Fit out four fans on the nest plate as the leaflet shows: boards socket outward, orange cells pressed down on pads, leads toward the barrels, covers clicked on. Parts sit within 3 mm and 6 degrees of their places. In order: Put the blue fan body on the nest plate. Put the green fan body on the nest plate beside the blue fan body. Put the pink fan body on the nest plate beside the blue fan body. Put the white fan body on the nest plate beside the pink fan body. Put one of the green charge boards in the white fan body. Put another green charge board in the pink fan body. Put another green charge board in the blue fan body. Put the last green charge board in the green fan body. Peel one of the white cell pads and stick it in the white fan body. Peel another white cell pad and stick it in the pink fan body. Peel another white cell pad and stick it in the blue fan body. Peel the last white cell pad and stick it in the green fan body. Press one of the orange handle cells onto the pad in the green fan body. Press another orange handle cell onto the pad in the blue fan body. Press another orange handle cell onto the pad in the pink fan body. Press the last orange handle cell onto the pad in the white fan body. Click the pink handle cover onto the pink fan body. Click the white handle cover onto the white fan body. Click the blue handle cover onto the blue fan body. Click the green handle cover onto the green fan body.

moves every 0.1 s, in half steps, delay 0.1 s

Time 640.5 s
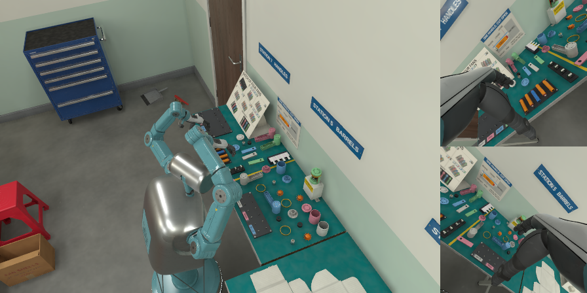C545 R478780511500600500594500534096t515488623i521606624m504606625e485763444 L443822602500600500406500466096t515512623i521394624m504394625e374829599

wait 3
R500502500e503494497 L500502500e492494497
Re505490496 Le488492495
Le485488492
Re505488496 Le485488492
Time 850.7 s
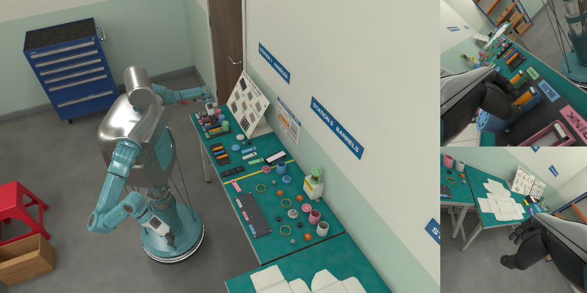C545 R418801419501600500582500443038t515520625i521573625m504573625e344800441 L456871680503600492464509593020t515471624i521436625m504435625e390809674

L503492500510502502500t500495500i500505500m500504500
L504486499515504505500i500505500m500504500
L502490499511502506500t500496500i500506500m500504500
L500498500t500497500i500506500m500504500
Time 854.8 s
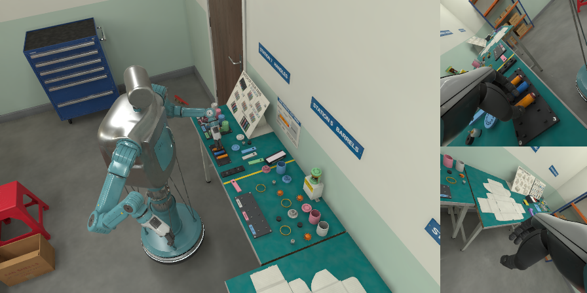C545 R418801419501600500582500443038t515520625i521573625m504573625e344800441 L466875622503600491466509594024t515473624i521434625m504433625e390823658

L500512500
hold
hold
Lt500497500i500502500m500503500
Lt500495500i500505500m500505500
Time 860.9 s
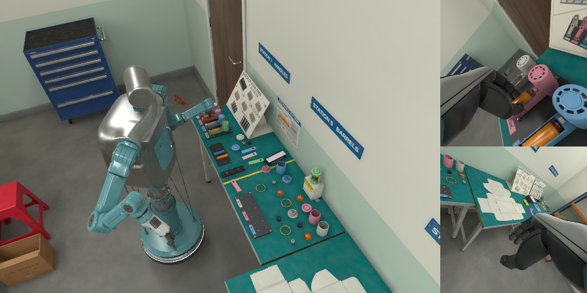C545 R418801419501600500582500443038t515520625i521573625m504573625e344800441 L451868696498600508531508405012t516467624i521440625m504440625e392832639

L500504506
hold
hold
hold
L499502498501500502500
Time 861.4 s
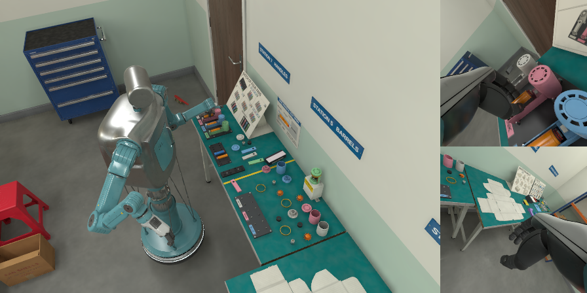C545 R418801419501600500582500443038t515520625i521573625m504573625e344800441 L451869698498600508533508406012t516467624i521440625m504440625e394832639

L499506498
L500510500
L500510500
L500508500
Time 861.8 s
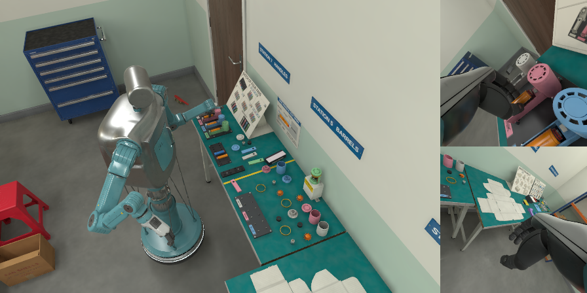C545 R418801419501600500582500443038t515520625i521573625m504573625e344800441 L450870698497600509533509406012t516467624i521440625m504440625e394832639

L500508500
hold
L500500500
hold
L500500500
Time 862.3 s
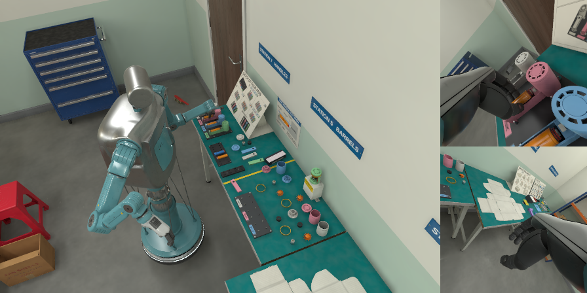C545 R418801419501600500582500443038t515520625i521573625m504573625e344800441 L450871698497600509533509406012t516467624i521440625m504440625e394832639

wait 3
Lt500487496m501505498
Lt500494499i500504499m500502500
Lt500501500i500499500m499500500
Lm500499500
Lt500501500i500498500m500498500
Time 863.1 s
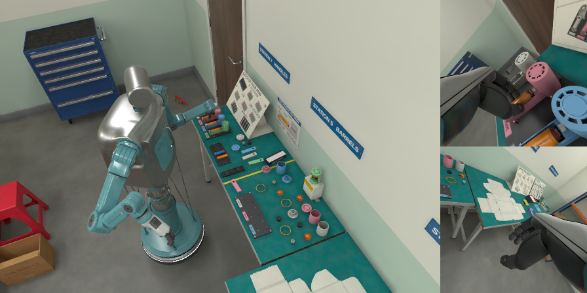C545 R418801419501600500582500443038t515520625i521573625m504573625e344800441 L450871698497600509533509406014t516469624i522439625m503440625e394832639

Lt500502500i500497500m500497500
Lt500503500i500497500m500497500
hold
Lt499500500i499500500m500501500
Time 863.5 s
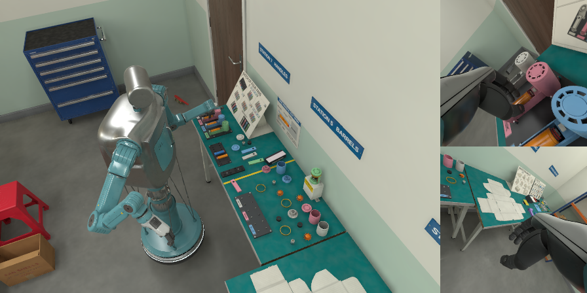C545 R418801419501600500582500443038t515520625i521573625m504573625e344800441 L450871698497600509533509406018t516470624i522437625m504437625e394832639

L500494500493500498500t500496500i500504500m500504500
L501486502485500495500
L503488503485498495500t500496500i500504500m500505500
L501498502t500497500i500504500m500505500
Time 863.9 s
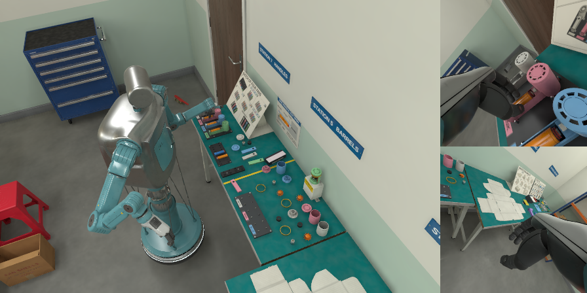C545 R418801419501600500582500443038t515520625i521573625m504573625e344800441 L451870697499600503533504406014t515468624i521439625m504439625e394832639

Lt500497500i500504500m500505500
L500504500t500497500i500504500m500505500
L500506500t500497500i500504500m500505500
L500510497t500497500i500504500m500504500
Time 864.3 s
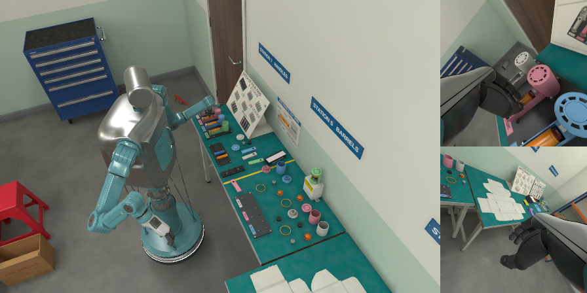C545 R418801419501600500582500443038t515520625i521573625m504573625e344800441 L451870698500600500534500406005t516465624i521444625m504445625e395832640

L502514496t500496500i500505500
L502518496
L500518494t499496500
L502518493t500498500i500501500m500499501
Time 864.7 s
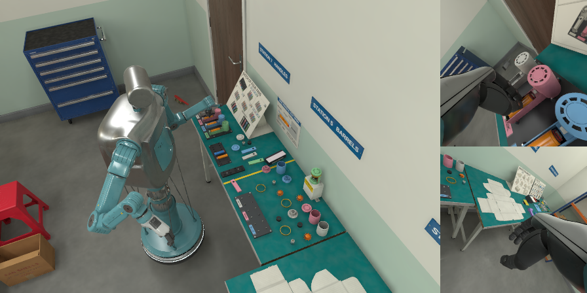C545 R418801419501600500582500443038t515520625i521573625m504573625e344800441 L451870698500600501534501406000t516462624i521448626m504449624e395831640

Lt500494498i499504498m501500500
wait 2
L500510497t500497499i500501500m500499501
L500500500t500504500i500493501m500493502
L500488497499504498500t500510500i500487500m500488501
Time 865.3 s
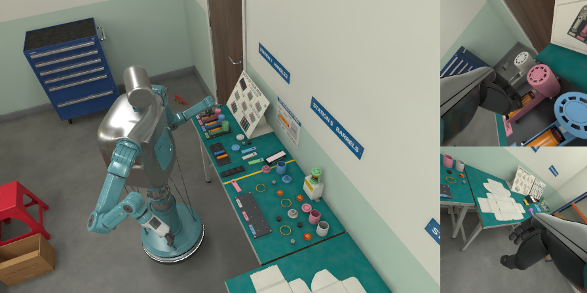C545 R418801419501600500582500443038t515520625i521573625m504573625e344800441 L451870698500600501534501406000t515460624i521449625m505448624e395832640

L502476493499510498500t500507500i500491500m500494501
L503476476500516500500m500497500
L509482458501520502500t500506500i500494500m500495500
L510490457500526500500
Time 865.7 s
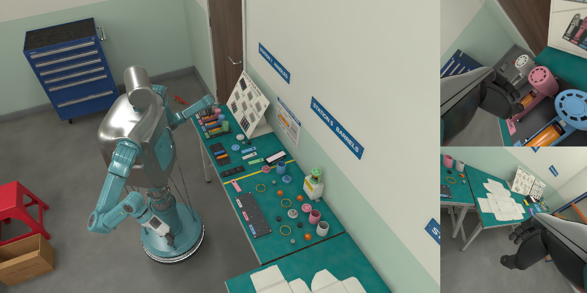C545 R418801419501600500582500443038t515520625i521573625m504573625e344800441 L451866694500600500526500403013t515468624i521439625m504439625e392832638

L509494468500534500500
L506498474500538500500e457496508
L506500474502538499500
L505500472502538499500
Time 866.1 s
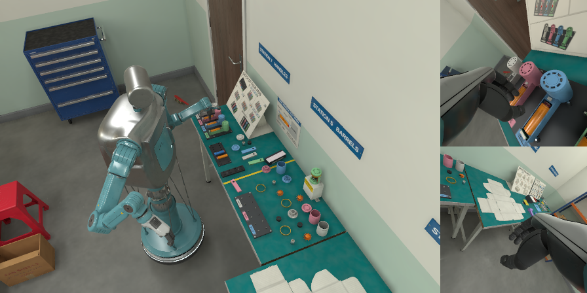C545 R418801419501600500582500443038t515520625i521573625m504573625e344800441 L453865687500600501501501400024t515473624i521434625m504434625e384832639

L505500469500540500500
L508498469500540500500
L509500468500538500500
L507500465500538500500
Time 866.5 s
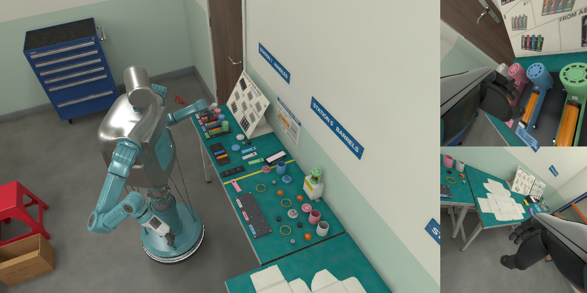C545 R418801419501600500582500443038t515520625i521573625m504573625e344800441 L455865681500600502472502404024t515473624i521434625m504434625e376830640

L507500462502538499500
L508500461502538499500
L510502460500538500500e473484521
L510502460499538498500e474482525
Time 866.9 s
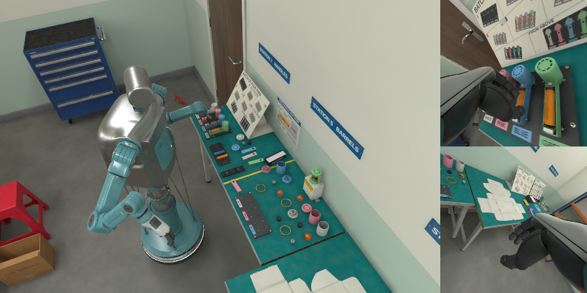C545 R418801419501600500582500443038t515520625i521573625m504573625e344800441 L456865674501600503449503414024t515473624i521434625m504434625e371828642

L510502460499538498500
L509500458502538499500
L510500457502538499500
L509502458499538498500
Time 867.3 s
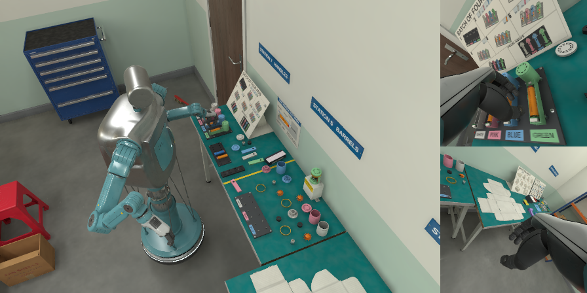C545 R418801419501600500582500443038t515520625i521573625m504573625e344800441 L459865664502600503425504434024t515473624i521434625m504434625e366824648

L509502458499538498500
L509502458499538498500
L510500457500540500500
L510500460500540500500
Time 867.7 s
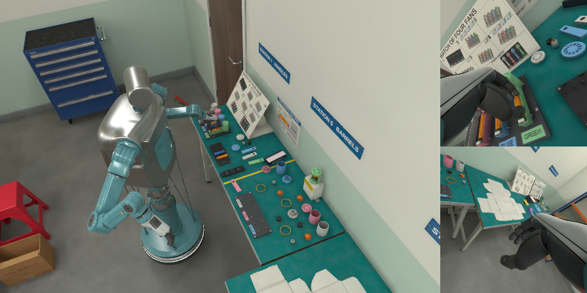C545 R418801419501600500582500443038t515520625i521573625m504573625e344800441 L461865654504600502409504458024t515473624i521434625m504434625e365820654

L510502460499538498500
L510502460499538498500
L510500457499538498500
L510500457499538498500
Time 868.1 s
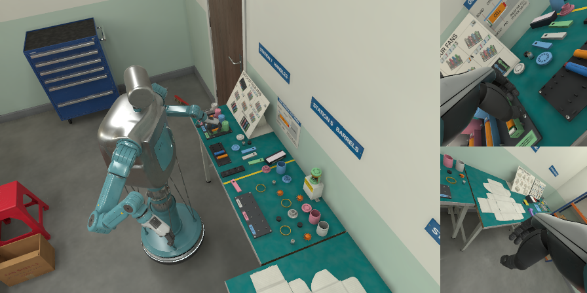C545 R418801419501600500582500443038t515520625i521573625m504573625e344800441 L463866646505600501401505486024t515473624i521434625m504434625e367816661

L510502460499538498500
L510502460499538498500
L509500458499538498500
L510500457499538498500
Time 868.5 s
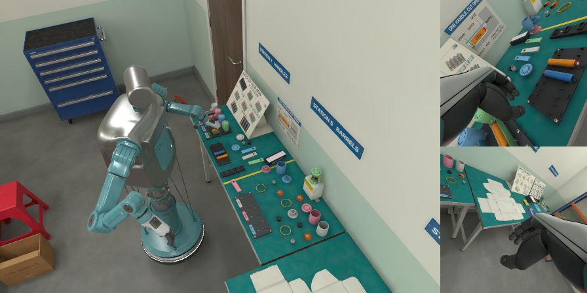C545 R418801419501600500582500443038t515520625i521573625m504573625e344800441 L466866636506600499401506514024t515473624i521434625m504434625e373812669

L512502458499538498500
L510502460499538498500
L508500461500540500500
L510500462500540500500
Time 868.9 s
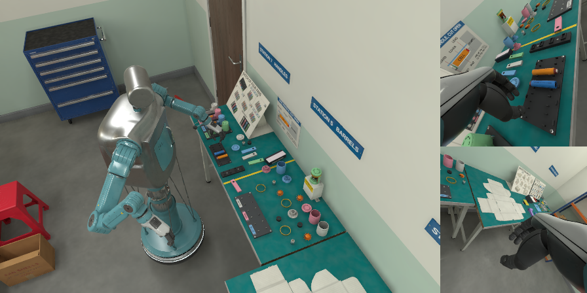C545 R418801419501600500582500443038t515520625i521573625m504573625e344800441 L468866627506600497409507541024t515473624i521434625m504434625e383807676

L510500462499538498500
L508500464499538498500
L507500468497538500500
L508502472497538500500
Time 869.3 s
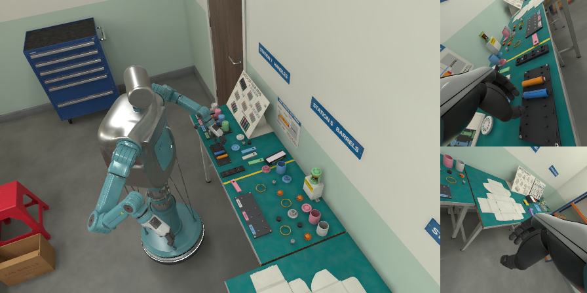C545 R418801419501600500582500443038t515520625i521573625m504573625e344800441 L469866620506600496423507563024t515473624i521434625m504434625e392803679

L508502472499538498500
L508500472499538498500
L508500472498538501500
L506502474498536501500
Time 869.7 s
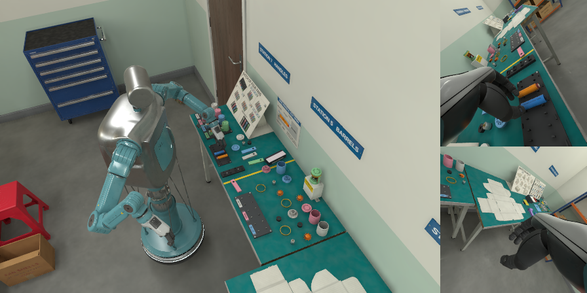C545 R418801419501600500582500443038t515520625i521573625m504573625e344800441 L471867613505600493446508584024t515473624i521434625m504434625e405800679

L506502471499532498500
L508502464499522498500
L510504457500512500500
L508504467500506500500
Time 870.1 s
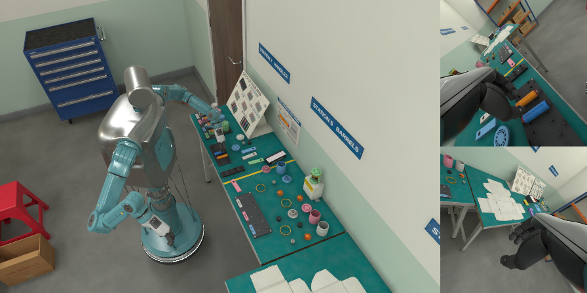C545 R418801419501600500582500443038t515520625i521573625m504573625e344800441 L473867606504600492464509593024t515473624i521434625m504434625e411805674

L504502486
L500500497
hold
hold
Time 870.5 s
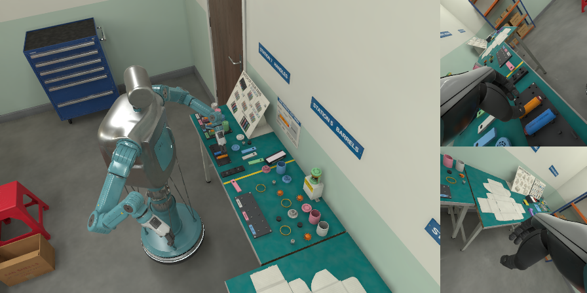C545 R418801419501600500582500443038t515520625i521573625m504573625e344800441 L474867603503600492466509594024t515473624i521434625m504434625e412806673

L497512500
L496530501
L496538501
L497534500498500501500
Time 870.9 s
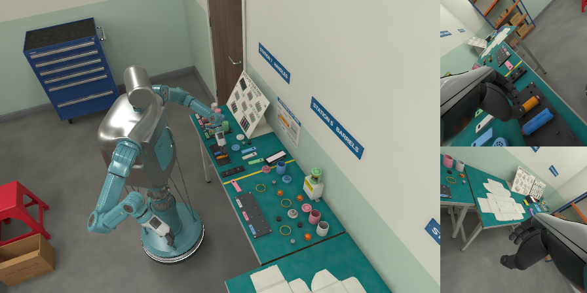C545 R418801419501600500582500443038t515520625i521573625m504573625e344800441 L473870603503600492466509594024t515473624i521434625m504434625e411807672

L499528498
L500524500
L500516500
hold
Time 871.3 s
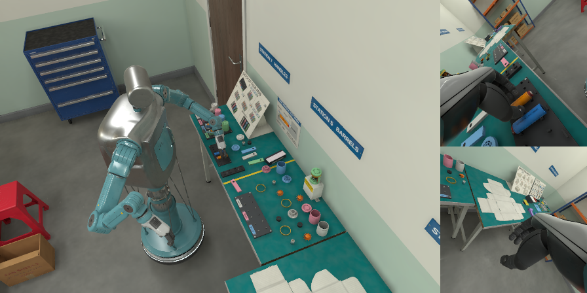C545 R418801419501600500582500443038t515520625i521573625m504573625e344800441 L473877603503600491466509593024t515473624i521434625m504434625e411810670

hold
hold
Lt500496500i500504500m500504500
hold
Lt500496500i500504500m500504500
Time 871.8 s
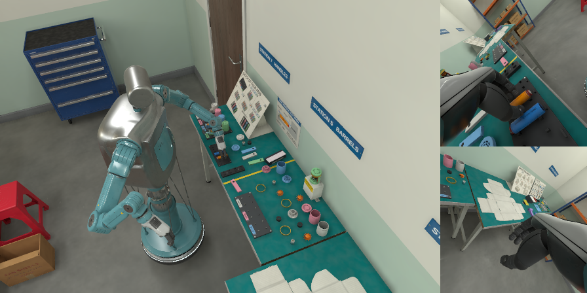C545 R418801419501600500582500443038t515520625i521573625m504573625e344800441 L473878603503600491466509593021t515471624i521436625m504436625e411810670

Lt500496500i500504500m500504500
Li500504500m500504500
Lt500501500i500501500m499500500
Lt500495498i500504498m500501499
Lt501488496i500507497m500503498
Lt501485496i500509497m500505498
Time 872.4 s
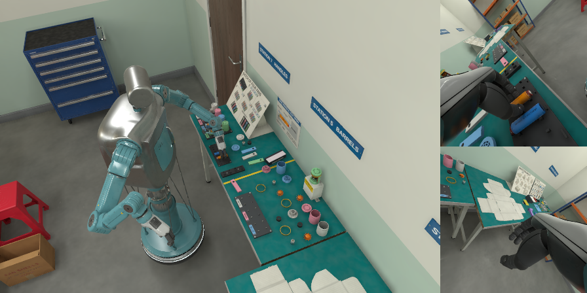C545 R418801419501600500582500443038t515520625i521573625m504573625e344800441 L473877603503600491466509593015t515469624i521439625m504438625e411810670

Lt501487496
L500490500i499509497m500505498
L500476500i499510497
L498464510502488499500t501487496m501506498
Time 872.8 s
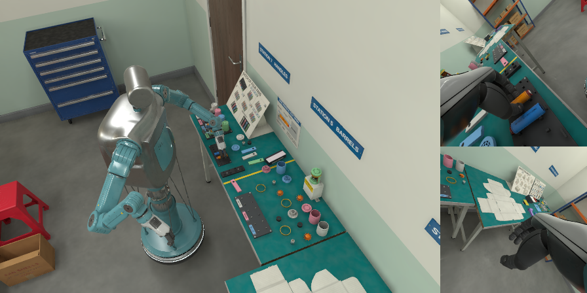C545 R418801419501600500582500443038t515520625i521573625m504573625e344800441 L473877603503600491466509593013t515467624i521439625m504439625e411810670

L496460522500474500500
L492466533500466500500
L489476539500466500500
L490484538500466500500
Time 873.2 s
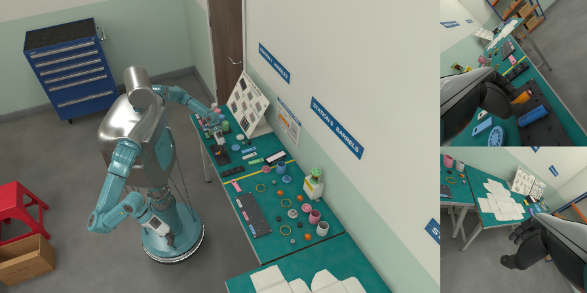C545 R418801419501600500582500443038t515520625i521573625m504573625e344800441 L472869607504600492451509587012t515467624i521440625m505439625e407804676

L492490533500464500500
L491494532500462500500
L489494533500462500500
L490494538500462500500
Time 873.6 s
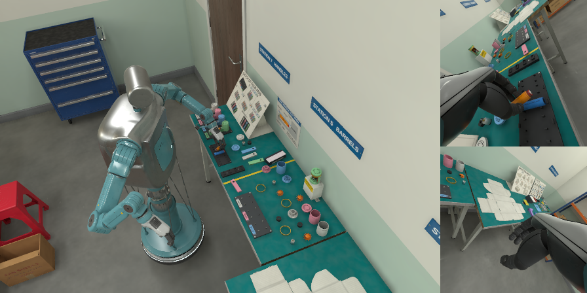C545 R418801419501600500582500443038t515520625i521573625m504573625e344800441 L470867616506600494428509569012t515467624i521440625m505439625e395801680

L490496540500460500500e434522485
L490498543500460500500e432526480
L487500546500462500500e435524477
L487500549500462500500e438520474
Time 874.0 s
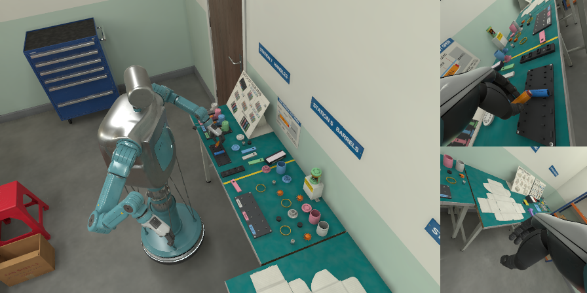C545 R418801419501600500582500443038t515520625i521573625m504573625e344801441 L467866625508600495411509545012t515467624i521440625m505439625e381806676

L486500551501460502500
L486498551503462500500
L486500551502462499500
L488500550500462500500
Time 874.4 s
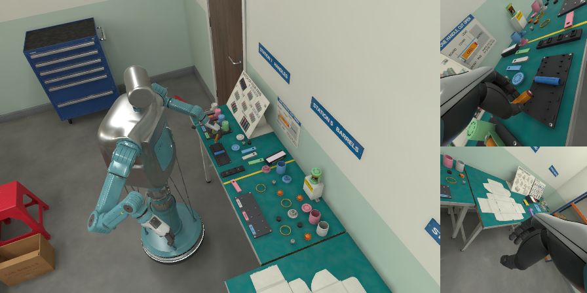C545 R418801419501600500582500443038t515520625i521573625m504573625e344800441 L465866635508600498403509521012t515467624i521440625m505439625e372809672

L487500549501462502500
L488500550501462502500
L486500551500460500500
L486500551502460499500
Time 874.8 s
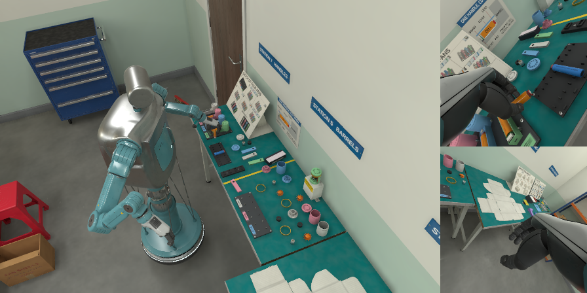C545 R418801419501600500582500443038t515520625i521573625m504573625e344800441 L462866646508600500401508493012t515467624i521440625m505439625e364813664

L486500551502462499500
L488498550500462500500
L488498550501462502500
L488500550501462502500
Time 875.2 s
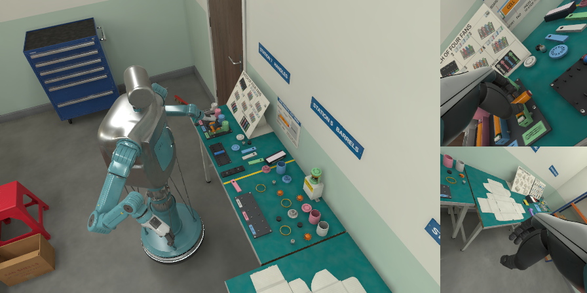C545 R418801419501600500582500443038t515520625i521573625m504573625e344800441 L459865657508600502407509465012t515467624i521440625m505439625e359817655

L488500553500462500500
L488500553502460499500
L488500553503460500500
L488500550501462502500
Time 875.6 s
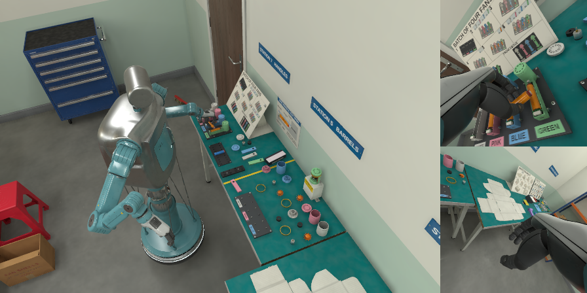C545 R418801419501600500582500443038t515520625i521573625m504573625e344800441 L456866669507600505423509437012t515467624i521440625m505439625e360822647

L488498550500462500500e518514484
L486498551500462500500
L486500551501462502500
L489500552501462502500
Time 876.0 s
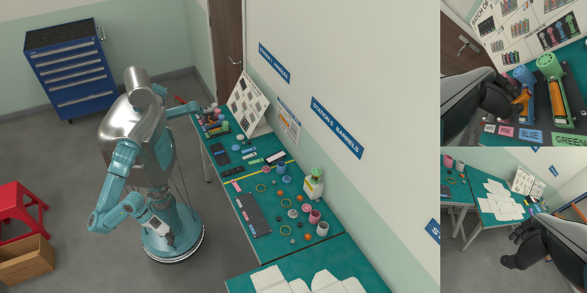C545 R418801419501600500582500443038t515520625i521573625m504573625e344800441 L453865681505600506444508418012t515467624i521440625m505439625e365825643

L489498552503462500500
L488500550500462500500
L487500549500460500500
L490500546501460502500
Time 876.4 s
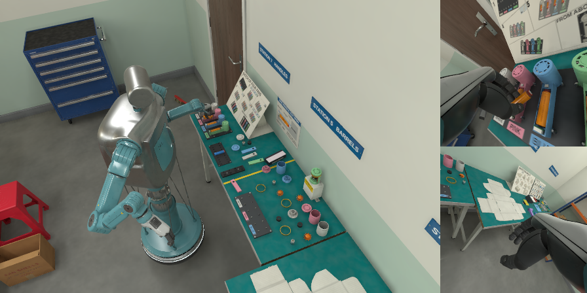C545 R418801419501600500582500443038t515520625i521573625m504573625e344800441 L450865690503600508466508406012t515467624i521440625m505439625e370828642

L490500543501462502500
L491498542500462500500e539506506
L492500539500462500500e541504507
L492500536503462500500e544504505
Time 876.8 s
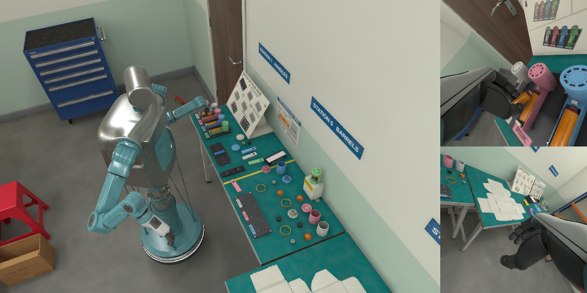C545 R418801419501600500582500443038t515520625i521573625m504573625e344800441 L447865701500600508498508400012t515467624i521440625m505439625e381830642

L492502533501462502500e545504503
L490502535500466500500e542500509
L492504539500472500500e535496512
L492510539501478502500e527494516
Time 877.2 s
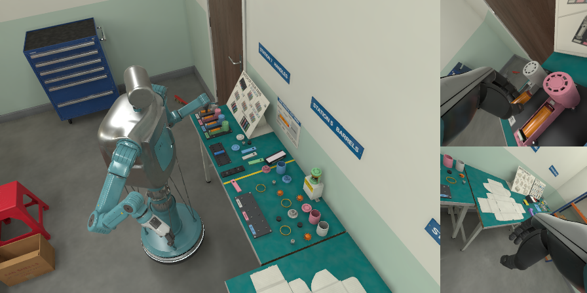C545 R418801419501600500582500443038t515520625i521573625m504573625e344800441 L445866708498600508524508403012t515467624i521440625m505439625e390830644

L490518535501484502500
L494516524500490500500
hold
hold
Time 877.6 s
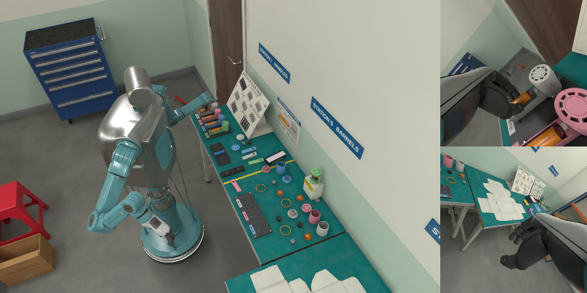C545 R418801419501600500582500443038t515520625i521573625m504573625e344800441 L444869714497600508534508406012t515467624i521440625m505439625e393829646

hold
hold
L500502500502500499500
L501506502503498500500
